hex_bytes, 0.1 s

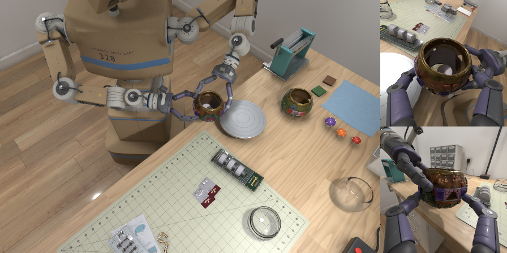R 25 744 566, 99 4 -14, -14 0 -99, 81, tips 0 -52 147, 0 45 146. L 77 731 577, -45 54 -71, -90 -29 34, 104, tips 0 60 147, 0 -60 146. Camera 836, 0 84 54, 100 0 0

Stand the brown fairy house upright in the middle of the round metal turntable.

7F18008078008008007BF8008008008008008007FC7E37F881980581F4B5800800800800800800
